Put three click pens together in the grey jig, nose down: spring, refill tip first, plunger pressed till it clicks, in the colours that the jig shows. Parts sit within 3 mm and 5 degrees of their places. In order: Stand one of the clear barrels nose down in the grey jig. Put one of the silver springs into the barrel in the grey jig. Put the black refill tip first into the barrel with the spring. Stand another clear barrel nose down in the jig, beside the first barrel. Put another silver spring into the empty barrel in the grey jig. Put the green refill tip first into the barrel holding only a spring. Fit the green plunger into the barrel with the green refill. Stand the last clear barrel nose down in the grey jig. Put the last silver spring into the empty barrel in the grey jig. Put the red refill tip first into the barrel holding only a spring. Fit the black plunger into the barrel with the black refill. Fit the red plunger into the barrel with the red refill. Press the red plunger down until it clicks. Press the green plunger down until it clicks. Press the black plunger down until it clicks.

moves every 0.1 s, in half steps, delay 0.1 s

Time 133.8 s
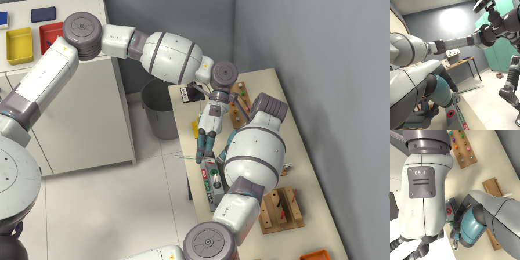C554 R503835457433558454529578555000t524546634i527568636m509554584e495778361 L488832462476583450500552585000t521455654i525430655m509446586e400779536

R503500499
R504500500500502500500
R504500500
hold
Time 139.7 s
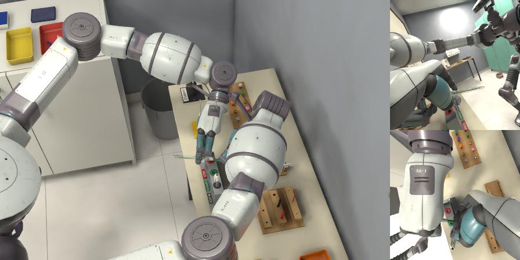C554 R504835457435556449522579557000t524547633i527568636m509556580e495779364 L487834464477583450500552585006t522460653i524423655m509445593e400779536

hold
L500498500t499496500i500504500
Lt500495500i501505500
Lt500495500i501505500
Lt500495500i501505500
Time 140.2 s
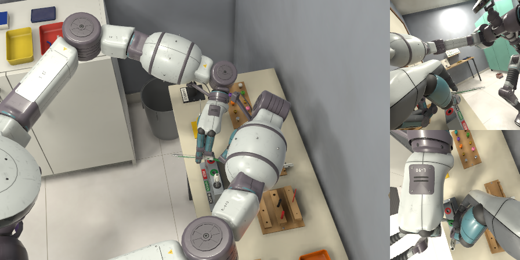C554 R504835457435556449522579557000t524547633i527568636m509556580e495779364 L487833464476583450500552585000t521456653i524428655m509445593e400779536

Rt500505498i501493496m500500499 Lt500496500i500505500
Lt500498499i500503499
Lt500498499m500500497
Lt500496499i500504499m500501496
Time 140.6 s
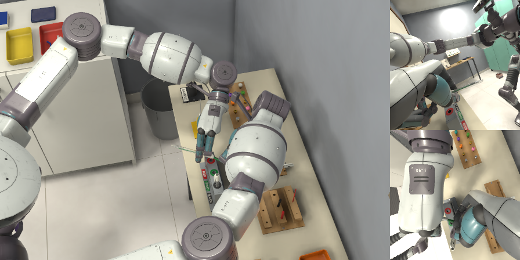C554 R504835457435556449522579557000t524547633i527568636m509556579e495779364 L487833464476583450500552585000t522453653i525432655m509445593e400779536

Lm500501496
Lt500501501i500499501m500500503
Lt500499501i500501501
Lt500501500i500501500
